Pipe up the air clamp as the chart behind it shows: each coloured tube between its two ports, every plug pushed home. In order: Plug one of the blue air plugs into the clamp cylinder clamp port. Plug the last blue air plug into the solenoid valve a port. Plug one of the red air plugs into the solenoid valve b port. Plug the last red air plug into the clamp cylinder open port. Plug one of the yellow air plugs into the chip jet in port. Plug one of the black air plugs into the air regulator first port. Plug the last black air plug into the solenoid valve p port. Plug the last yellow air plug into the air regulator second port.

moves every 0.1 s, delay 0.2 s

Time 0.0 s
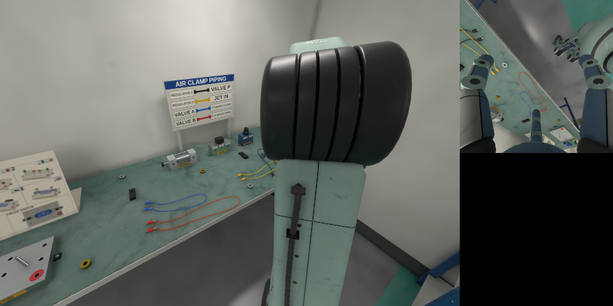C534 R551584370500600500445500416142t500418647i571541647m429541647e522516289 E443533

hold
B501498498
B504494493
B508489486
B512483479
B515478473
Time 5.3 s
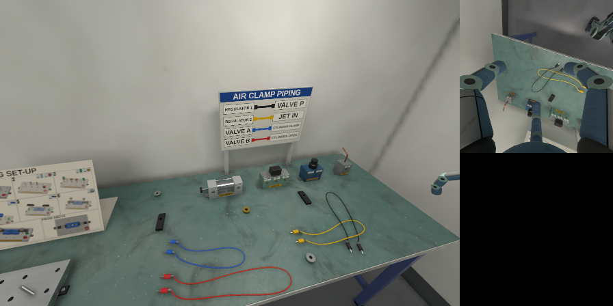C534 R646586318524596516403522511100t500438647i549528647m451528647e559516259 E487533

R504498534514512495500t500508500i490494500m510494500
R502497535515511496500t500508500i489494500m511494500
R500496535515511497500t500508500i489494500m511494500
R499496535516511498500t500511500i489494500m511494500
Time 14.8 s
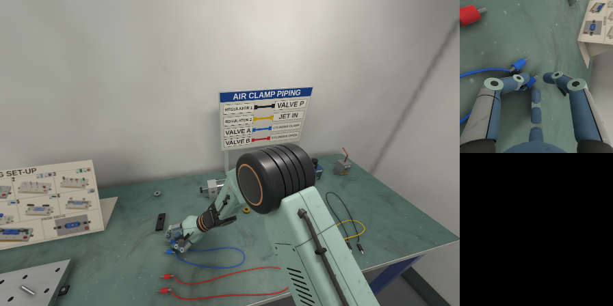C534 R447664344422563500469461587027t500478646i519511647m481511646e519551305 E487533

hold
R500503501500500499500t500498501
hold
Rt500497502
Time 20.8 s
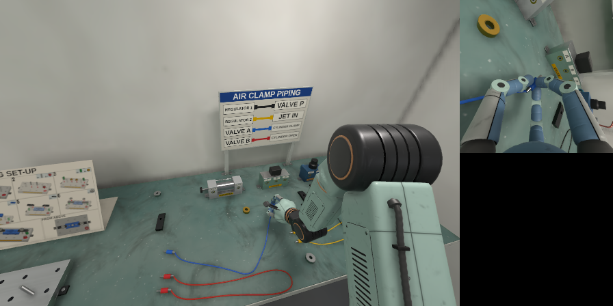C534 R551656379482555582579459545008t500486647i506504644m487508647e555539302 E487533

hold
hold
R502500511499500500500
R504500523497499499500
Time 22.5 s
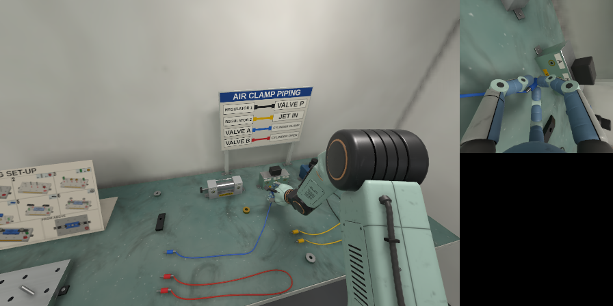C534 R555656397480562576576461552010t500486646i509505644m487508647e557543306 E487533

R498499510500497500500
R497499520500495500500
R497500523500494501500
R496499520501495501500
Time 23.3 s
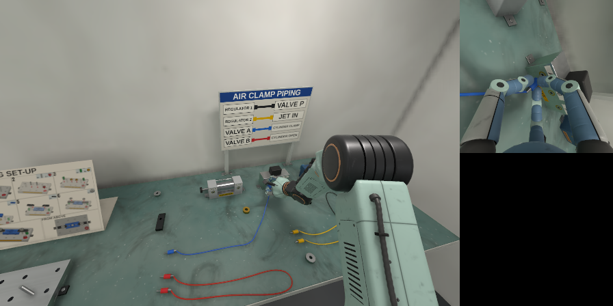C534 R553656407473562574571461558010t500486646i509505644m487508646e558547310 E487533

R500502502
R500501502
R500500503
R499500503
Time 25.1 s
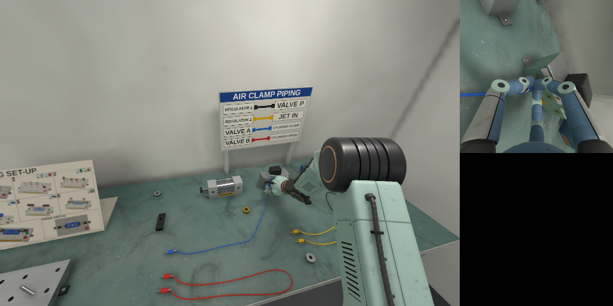C534 R552656410473562574571461558002t500489645i502501641m490508646e558549312 E487533

R498500503t500506497i497498498m508492495
R498500503t500502499i499499499m503498498
Rt500498500i501500500m499501500
Rt500496500i503501500m497502500
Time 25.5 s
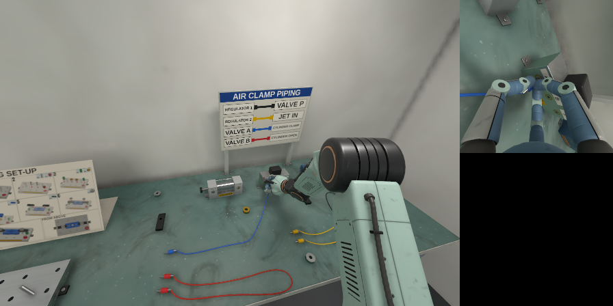C534 R552656411473562574571461558001t500490644i501502641m490507646e558550312 E487533

Rt500494500i505502500m495503500
Rt500493501i511506503m492503501
Rt500494502i512507505m494502501
Ri511506505
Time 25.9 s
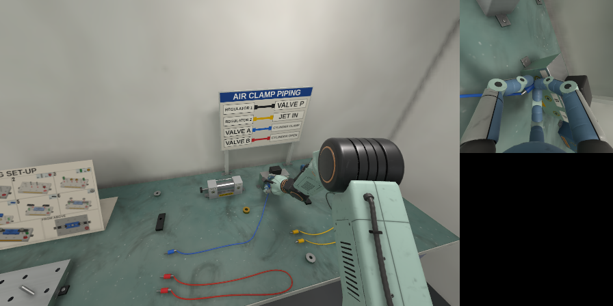C534 R552656411473562574571461558009t500485645i505503641m486510645e558550312 E487533

Rt500498501i507504503
Rt500498500i507504503
R500500500501500501500i508505503
R500501496507502503500t500499500i509505503
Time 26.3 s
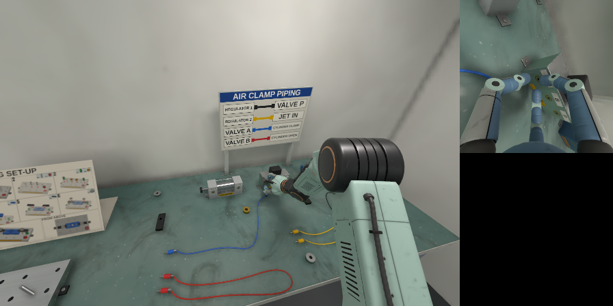C534 R552656411473562574571461558022t500480646i513507644m482511646e558550312 E487533

R501503493513504505500i510505503
R503505491516505505500i508504503
R504506490517505505500t500504500i497498500m503497500
R504508489518506504500
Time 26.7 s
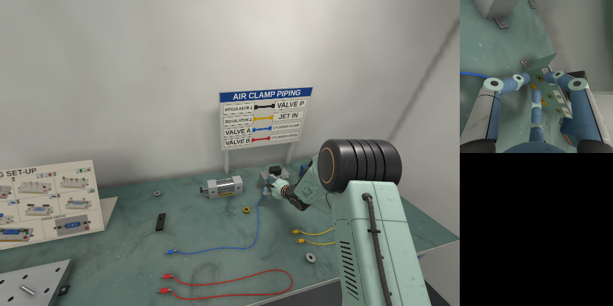C534 R552657409473550582575458550029t500478646i521512647m482511646e558551313 E487533

R504509490517505504500t500505500i493496499m504498500
R502506494511503503500t500504500i494497499m504498500
Rt500504500i495497499m504498500
R499500501t500504500i495498500m504498500
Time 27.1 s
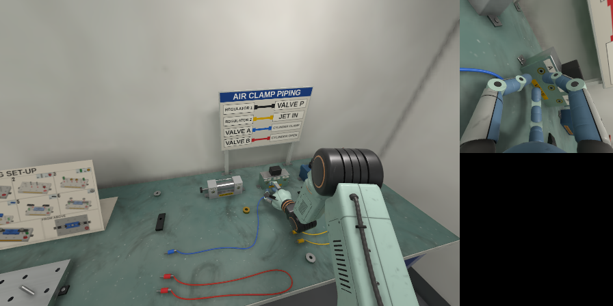C534 R554659405477528593581452534020t500483646i517509647m485509646e559559318 E487533

Rt500504500i496498500m504498500
R499499501t500504500i496498500m504498500
Rt500504500i496497500m504497500
R499498502t500504500i496498500m504497500
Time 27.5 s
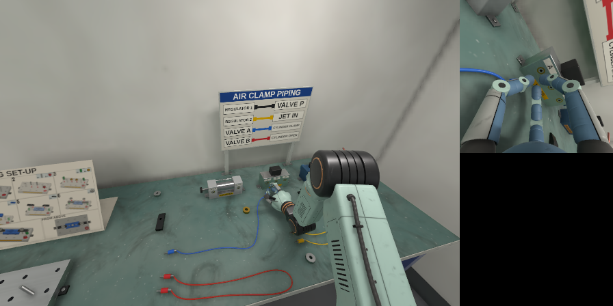C534 R554660405478526594582452532009t500488646i512507647m489506647e559561320 E487533

R499498504t500505500i496498500m504497500
R498499507t500505500i495497500m505498500
R498500509t500501499i499499499m502499499
R498500509t500505498i494496497m507496497
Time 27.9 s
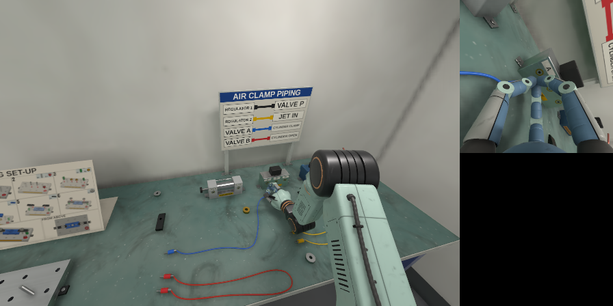C534 R554659407478526594582452532001t500492647i508505647m493504647e559561320 E487533

R498500509i494496496m507496496
R498500508
R498500506
R499501504
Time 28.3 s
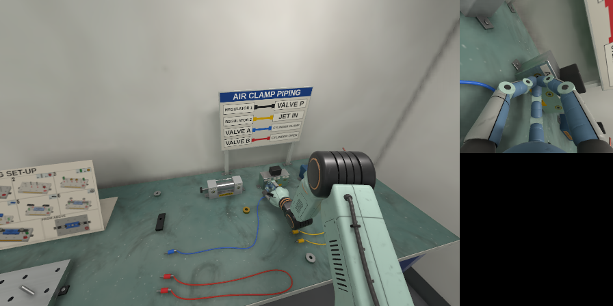C534 R553659411478526594582452532000t500493647i507504647m494504647e558562320 E487533

Ri494497497
R501500498t500500499i499499499m501499498
R502500495t500491499i507504499m493504499
R502500493t500485499i512507499m488507499
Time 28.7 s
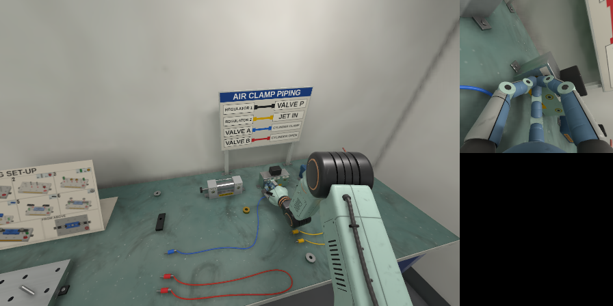C534 R552659412478526594582452532000t500493647i507504647m494504647e558563321 E487533

R502500492i511507500m488507500
R502500492i508505501
R502500493
R501500496
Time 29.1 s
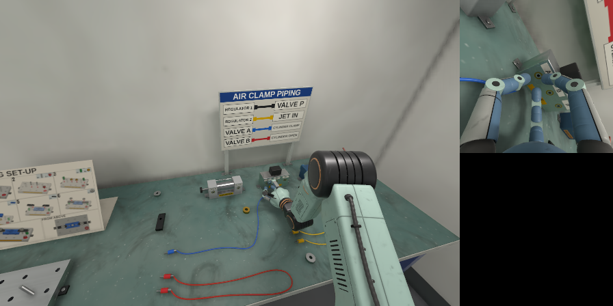C534 R553659409478526594582452532024t500479646i517510646m483510646e558562320 E487533

hold
hold
R496500496497502499500
R493500492495504498500
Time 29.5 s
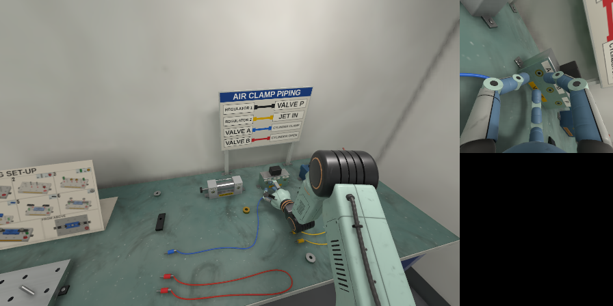C534 R553659407478526594582452532029t500478646i519511647m481511647e559561320 E487533

R490500488493505498500
R489500486490506499500
R488500484489507499500
R487500484490507498500
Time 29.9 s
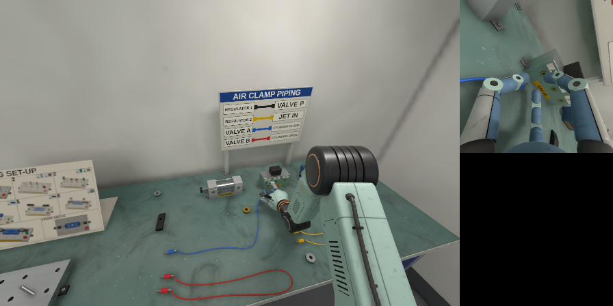C534 R550659403484534593583453532029t500478646i519511647m481512647e555557317 E487533

R488500485490507499500
R489500487490507499500
R492500490492505499500
R494500493495503500500
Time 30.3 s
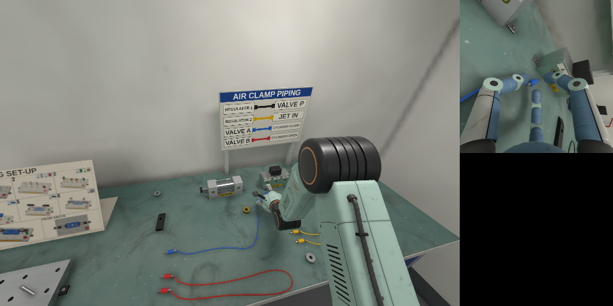C534 R545660397494548587585457530029t500478646i519511647m481512647e548549312 E487533

R497500496
R499500498499501500500
hold
R500500500499500500500
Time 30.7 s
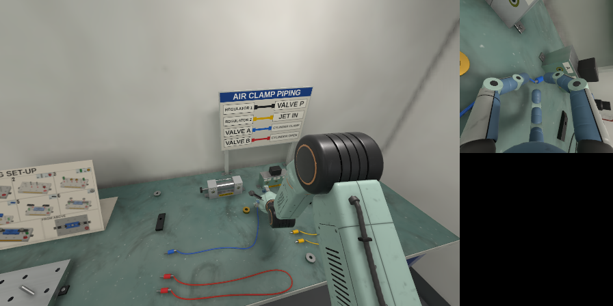C534 R543660394498554584586458529029t500478646i519511647m481512647e545546309 E487533

hold
hold
hold
R499500500500504500500
R499500501500509500500
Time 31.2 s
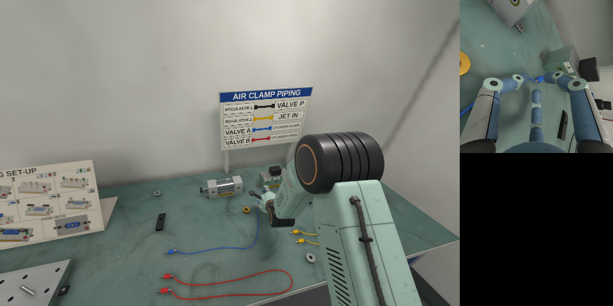C534 R543660394498555584586458529029t500478646i519511647m481512647e544545308 E487533

R498500501500512500500
R498500501500514500500
R498500501500516500500
R499500501500516500500
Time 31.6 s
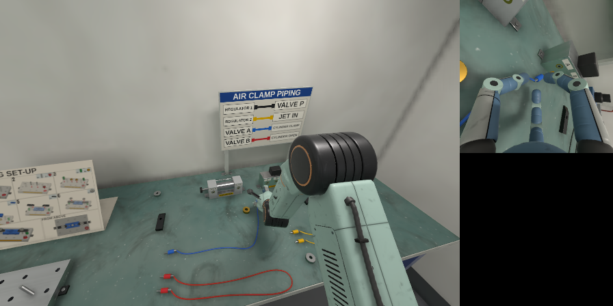C534 R543660394507555583589459519029t500478646i519511647m481512647e541546308 E487533

R499501501500516500500
R499501501500515499500
R499500501500511499500
R499500500500506500500
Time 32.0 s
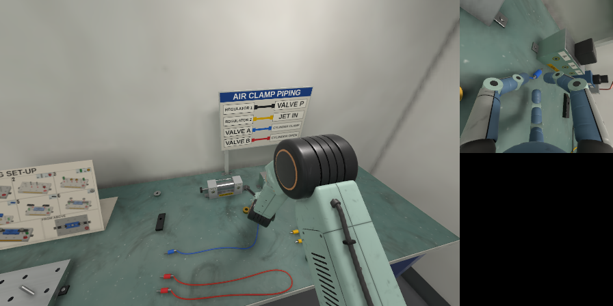C534 R543660394527555579591459498029t500478646i519511647m481512647e535547308 E487533

R500500500500504500500
R500500500500503500500
R500500500500502500500
hold
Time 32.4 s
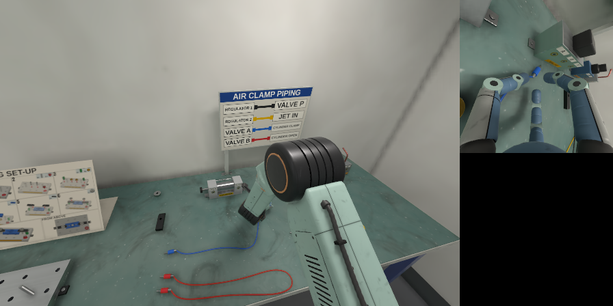C534 R543660394536554576590458487029t500478646i519511647m481512647e531549309 E487533

hold
R504501508500499500500i499499499m501499499
R509501515500498500500i499499500m501499500
R512502519500498500500
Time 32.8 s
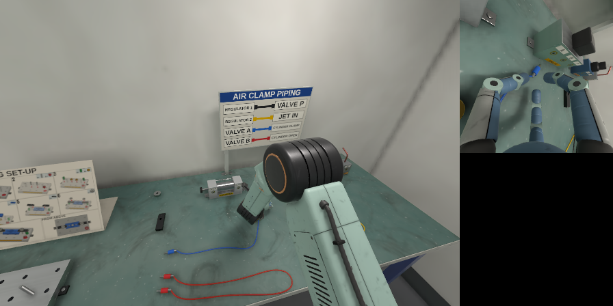C534 R543660394538554575590458485029t500478646i519511647m481512647e531549309 E487533

R513503519500498500500
R510507515500498500500
R507510510
R503510506
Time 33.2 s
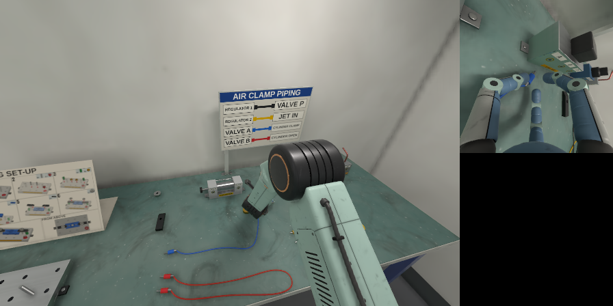C534 R548661402536554576590458488027t500478646i518511647m481511647e534552312 E487533

R501510503
R500507501
R500505500
Rt500500501
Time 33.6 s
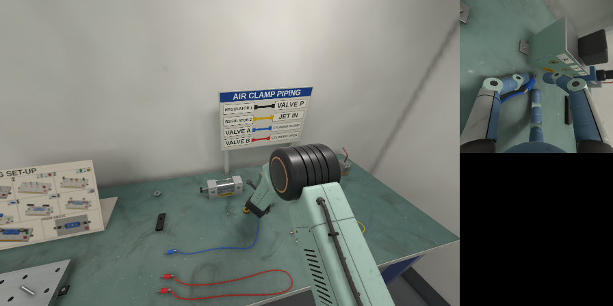C534 R550665405535554576590458489027t500478646i518510647m482511647e535556315 E487533

Rm499500500
hold
Rt500498501m498499500
Rt500503501i496498500m503496500
R501501500t500504501m503497500
Rt500504500i496497500m503497500
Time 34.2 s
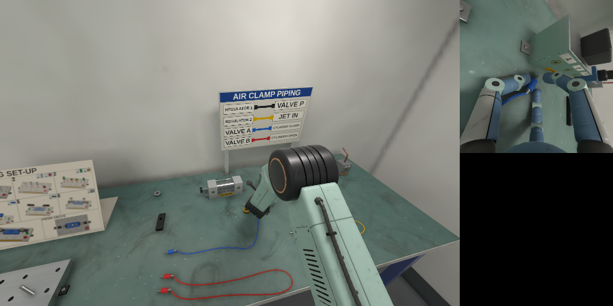C534 R550666405535554577590458489025t500480646i518510647m483511646e535556315 E487533

Rt500504500i495497500m504497500
R500501500t500502499i498499499m501499499
Rt500504499i496498498m504497498
R500501500t500503498m503497498
